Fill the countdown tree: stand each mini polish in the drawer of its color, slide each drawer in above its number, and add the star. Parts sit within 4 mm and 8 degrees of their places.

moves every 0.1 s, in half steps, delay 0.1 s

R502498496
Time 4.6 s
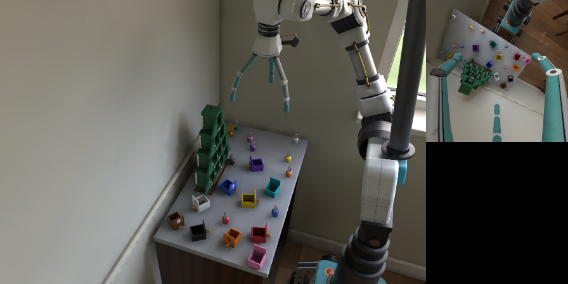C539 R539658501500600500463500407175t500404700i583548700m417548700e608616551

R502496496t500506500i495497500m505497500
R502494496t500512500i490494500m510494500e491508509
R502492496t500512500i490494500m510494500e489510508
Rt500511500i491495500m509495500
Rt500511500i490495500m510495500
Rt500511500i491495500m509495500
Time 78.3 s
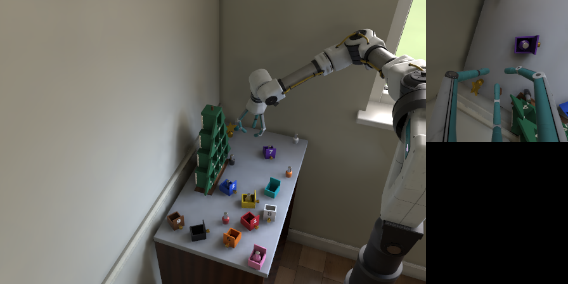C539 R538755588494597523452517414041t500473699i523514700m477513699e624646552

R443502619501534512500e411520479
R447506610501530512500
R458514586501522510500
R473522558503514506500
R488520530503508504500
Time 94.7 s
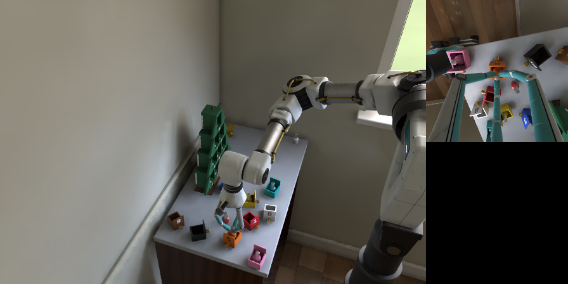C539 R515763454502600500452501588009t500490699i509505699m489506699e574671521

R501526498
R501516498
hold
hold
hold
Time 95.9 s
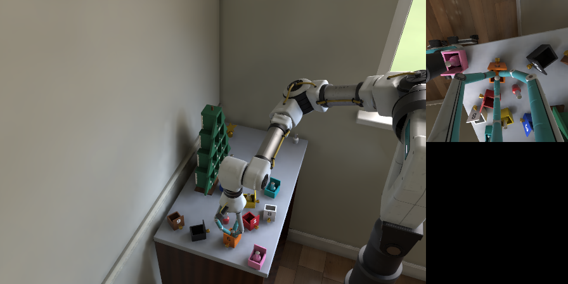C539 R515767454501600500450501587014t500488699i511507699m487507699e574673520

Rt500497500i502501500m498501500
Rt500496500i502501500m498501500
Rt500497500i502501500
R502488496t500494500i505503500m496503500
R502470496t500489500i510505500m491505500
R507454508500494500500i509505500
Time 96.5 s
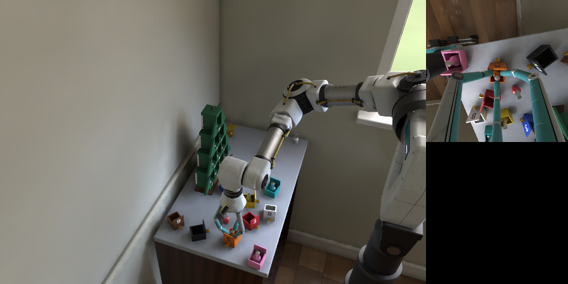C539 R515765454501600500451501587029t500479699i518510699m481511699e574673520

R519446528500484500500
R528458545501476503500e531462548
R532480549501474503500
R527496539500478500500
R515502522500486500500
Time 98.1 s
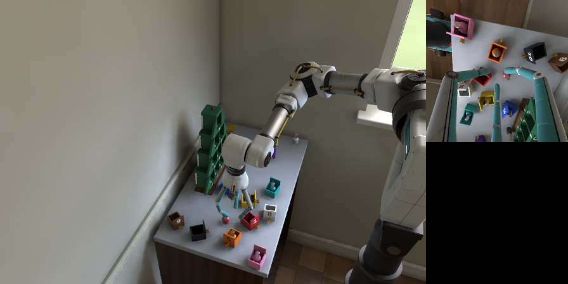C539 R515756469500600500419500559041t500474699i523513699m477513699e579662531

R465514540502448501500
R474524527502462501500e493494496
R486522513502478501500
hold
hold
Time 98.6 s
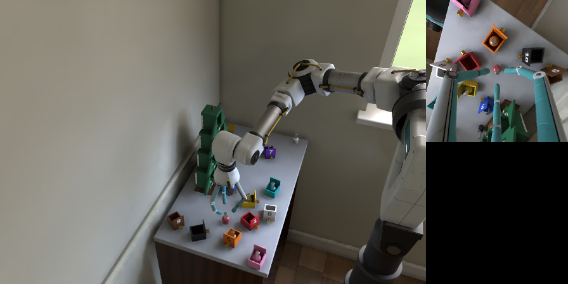C539 R510759474500600500407500536041t500474699i523513699m477513699e578660530

hold
hold
R501520498t500502500i498499500m501499500
R501542498t500504500i496498500m503498500
R503550499t500504500
R501540498t500504500i496498500m503498500
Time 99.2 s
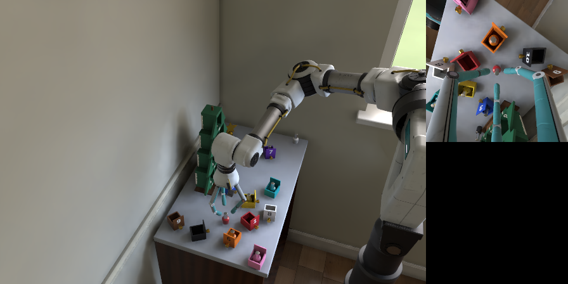C539 R510765475500600500407500536034t500477699i520512699m479512699e578663529

R502522496t500504500i496498500m503498500
Rt500504500m503498500
Rt500504500i497498500m503499500
Rt500504500i497498500m503499500
Rt500504500i497498500m503499500
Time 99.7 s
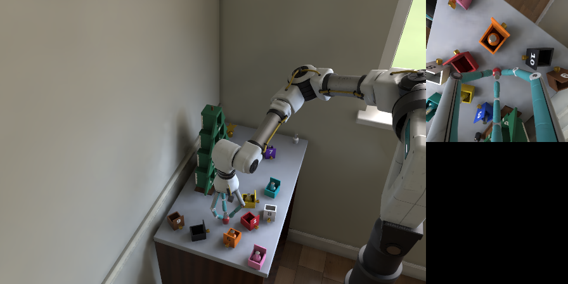C539 R510768475500600500407500536023t500483699i516509699m483510699e578665528

Rt500504500i497498500m503498500
Rt500504500i497498500m503498500
Rt500504500i497498500m503498500
Rt500504500i497498500m503498500
Ri496498500m503498500
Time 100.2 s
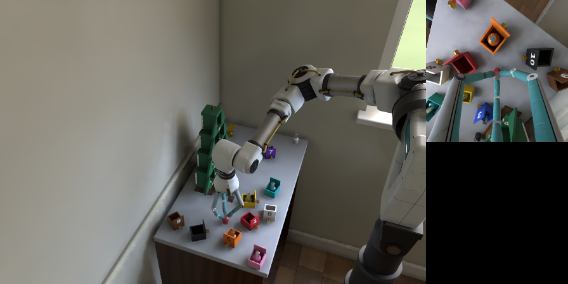C539 R510768475500600500407500536012t500489699i511506699m488507699e578665528

Rt500501500i499500500m500500501
Rt500504498i494497497m505497498
Rt500509496i489494495m511494495
Ri489493495m512493495
hold
hold
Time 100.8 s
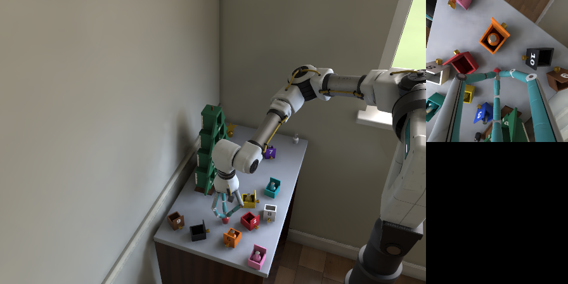C539 R510768475500600500407500536009t500491698i510506699m489506699e578665528

R501482498
R501462498
R501432498
R508412498500496500500e504454522
R528406495500482500500e512448529
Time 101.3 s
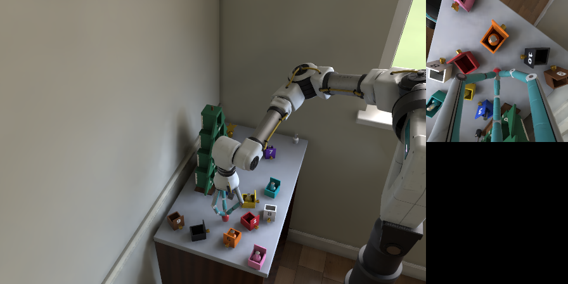C539 R510759475500600500406500535009t500491698i510506699m489506699e579661530

R552416492501466498500e524450536
R572442489501450498500e535462537
R583468490501442498500
R585490489501440498500
R579504488498444499500
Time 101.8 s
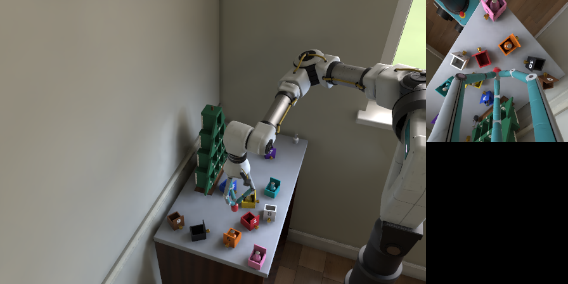C539 R522748473500600501400499508009t500491698i510506699m489506699e585654537

R562516490498458499500
R542524493500472500500
R523520494501484498500
hold
R504504497
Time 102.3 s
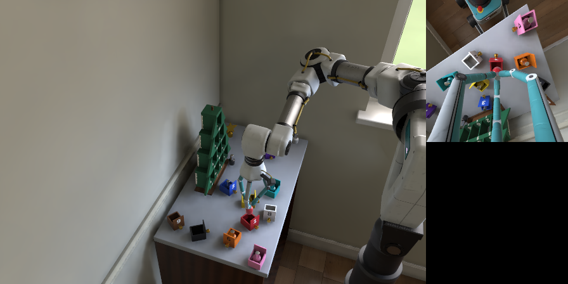C539 R532752472500600500401500483009t500491698i510506699m489506699e589655539

hold
hold
hold
R502512496
R505528496
R506546497
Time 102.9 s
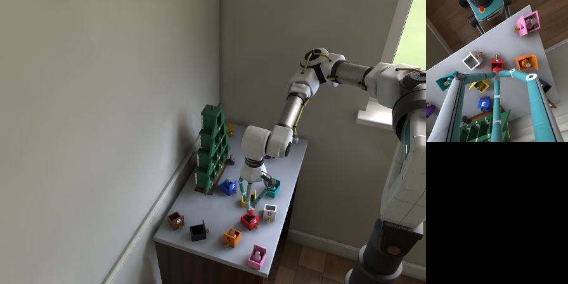C539 R532753472500600500402500483009t500491698i510506699m489506699e589656539

R504556497501500503500e504528493
R502554496e503522495
R502548496
R501534498
R501526498t500507498i489494496m512493495
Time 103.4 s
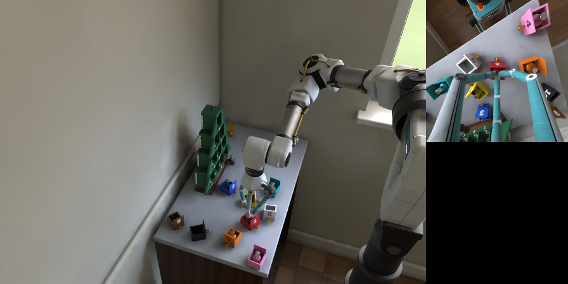C539 R532764472500600501402500483009t500491698i510506699m489506699e588661537

R503516499
hold
hold
hold
R499498497500498500500t500505498i492496497m509495496
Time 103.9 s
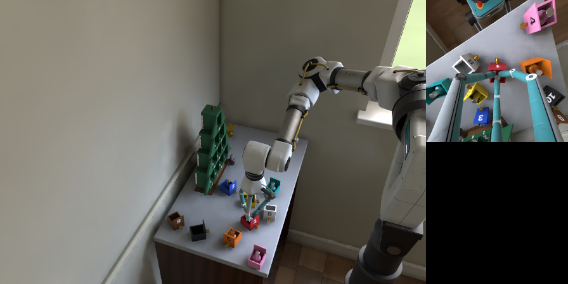C539 R532767472499600501402500483009t500491699i510506699m489506699e589662537

R499498497500496500500t500502499i497499499m503498499
Rt500499500i501500500m499500500
Rt500499500i501501500m499501500
Rt500498500i502501500m499501500
Rt500498500i502501500m498501500
Rt500498500i502501500m498501500
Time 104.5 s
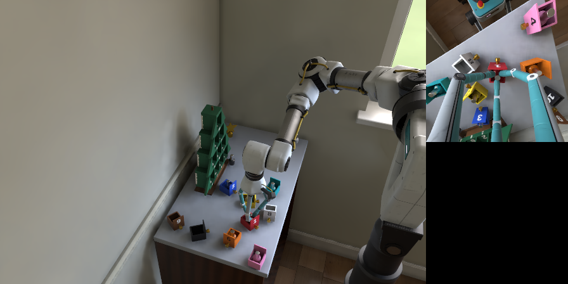C539 R532767472499600500402500481015t500488699i513507699m486508699e589662537

R502498496t500496500
R502488496t500493500i505503500m496503500
R502468496t500488501i509505501m491505501
R508446511t500490501i509505501
R519430533501500498500
R535432562500500496500t500498500
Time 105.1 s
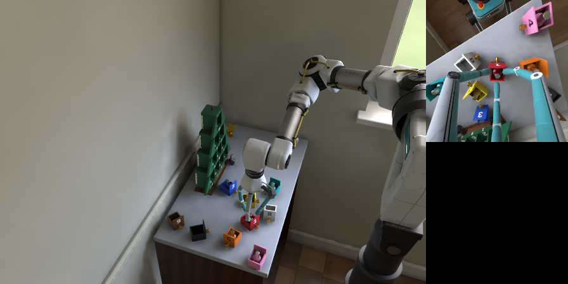C539 R533762473499600500402499481038t500474700i522512700m477513700e591659539

R547446589500500496500
R558464607501500494500e597452552
R562476617501502494500e604456547
R562482620501502494500e605458541
R562484620501502494500
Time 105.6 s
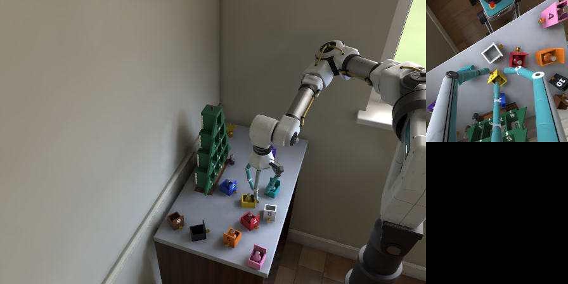C539 R543753493502600501402503481040t500473700i523513700m477513700e609649549

R563486618501500494500
R563488618501500494500
R562490620503500495500
R564492621503502495500
R564494621503502495500
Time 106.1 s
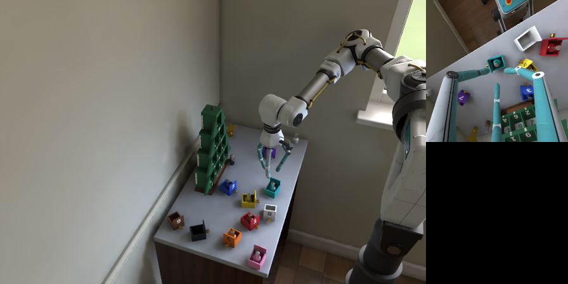C539 R556751518506600501402506482040t500473700i523513700m477513700e631644553

R563496623501502494500e580472503
R564496621501500494500
R563496623501500494500
R564498621503502495500
R564498621503502495500
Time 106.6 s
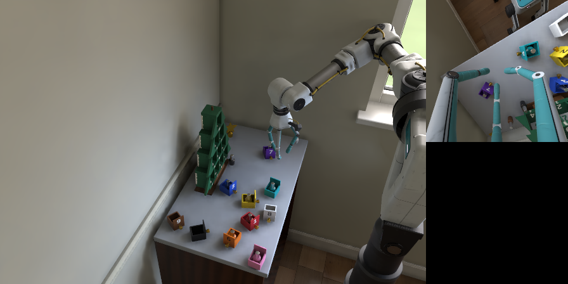C539 R570750546510599501402510483040t500473700i523513700m477513700e646639553

R564498621504502493500
R564496621
R562498620501500494500
R564500621501500494500
R563510616503500495500
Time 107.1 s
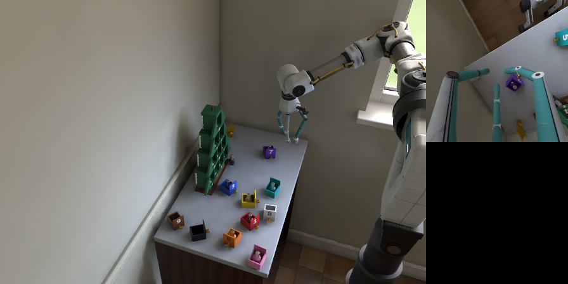C539 R584751571514599502402514483040t500473700i523513700m477513700e654638552

R557524608503502495500
R545538586
R530546555
R517540527
R509524509503500499500
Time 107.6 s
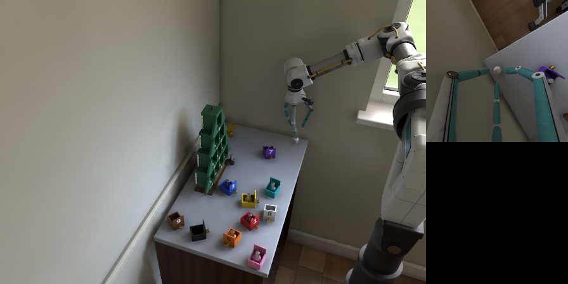C539 R592757587517599502403517484040t500473700i523513700m477513700e653639552

hold
hold
hold
hold
R500520496t500505500i495497500m505497500
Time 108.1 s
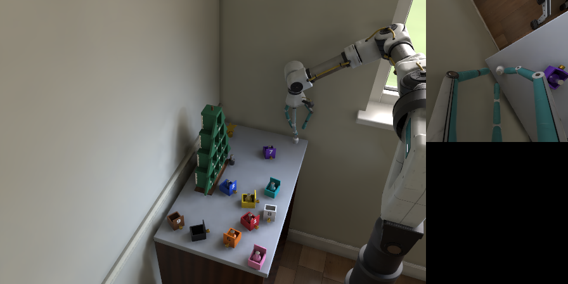C539 R593760588517599503403517484040t500474700i523513700m477513700e652640552

R500542496e468510505
R500548496t500505500i495497500m505497500
R499536497t500505500i495497500m505497500
R502520496t500505500i495497500m505497500
Rt500505500i495497500m505497500
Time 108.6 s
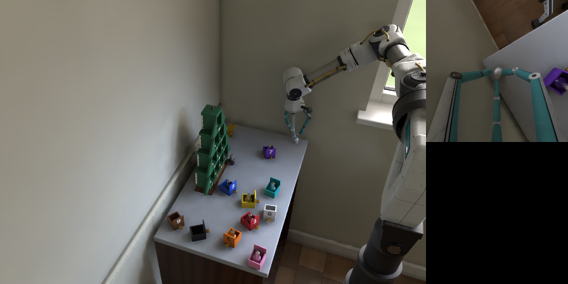C539 R592767588517598503403517484021t500482700i515508700m485508700e648641553

Rt500505500i495497500m505497500
Rt500505500i495497500m505497500
Rt500505500i496498500m505498500
Rt500502500i497499499m503499499
Rt500505497i491496496m509496496
Rt500509496i486492494m514493494
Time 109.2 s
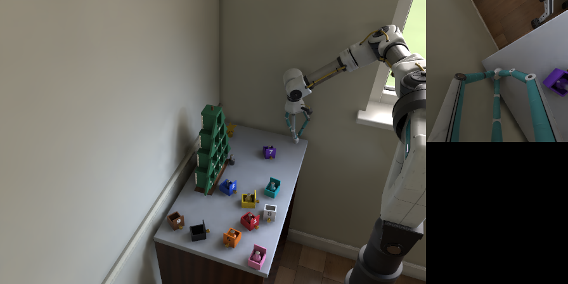C539 R593768588517598503403517484011t500488700i511506700m489506700e648641553

hold
Ri487493495
R501486498
R501468498
R500438496
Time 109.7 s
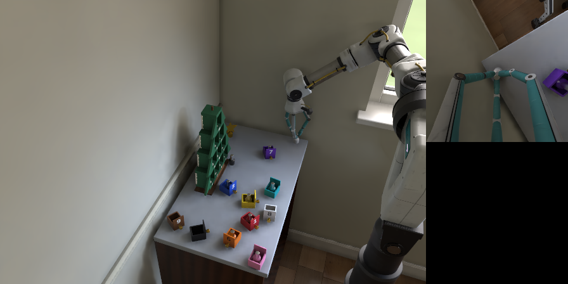C539 R593767588517598503403517484009t500489699i510505700m490505700e649641553

R499410490
R489400469500506500500
R480412437500514500500
R464438406500522500500
R457466386500528500500
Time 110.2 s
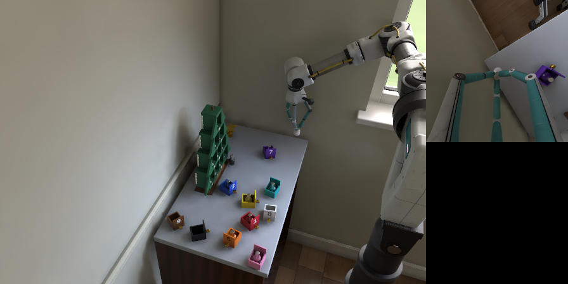C539 R589750580517599502402517491009t500489699i510505700m490505700e656637552

R454484375498530499500
R451492371498532499500
R452496370498532499500
R452496370498532499500e458506507
R452496370500532500500e453504507
